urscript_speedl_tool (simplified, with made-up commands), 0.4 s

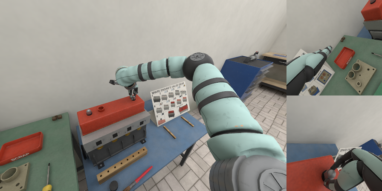R -40 378 538, 0 100 0, 44 -1 90, 12, tips 11 23 104, 14 57 105, 6 38 54. L -488 316 61, 0 100 -1, 36 -1 -93, 25, tips 46 -87 63, 22 -120 81, 4 -129 86. Base. Head -34 30. Camera 1422, 3 56 83, 100 -5 0

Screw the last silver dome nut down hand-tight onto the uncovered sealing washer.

right: speedl(in_tool([0.001, -0.001, 0.002, 0.00, 0.00, -1.06]), a=5)
right: rq_move(209)
right: set_thumb([0.002, -0.003, 0.000])
right: set_index([-0.003, 0.002, 0.000])
right: set_middle([0.000, 0.001, 0.013])
left: speedl(in_tool([-0.001, 0.000, 0.001, 0.00, 0.00, 0.00]), a=5)
left: rq_move(178)
left: set_thumb([0.000, 0.000, 0.000])
left: set_index([0.000, 0.000, 0.000])
left: set_middle([0.000, 0.000, 0.000])
set_base([0.000, 0.000, 0.000])
set_head([0.00, 0.00])
